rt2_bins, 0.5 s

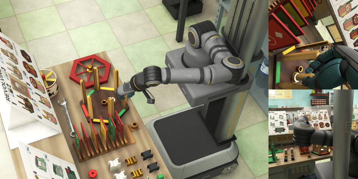R 458 129 172, -17 -31 -93, 94 -34 -6, 7, tips 13 28 104, 18 48 105, 3 49 106. Base. Camera 826 1087 1507, -24 -57 -78, -93 37 1

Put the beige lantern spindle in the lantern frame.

0 165 72 88 137 136 129 255 128 128 128 128 128 128 128 128 128 128 128 128
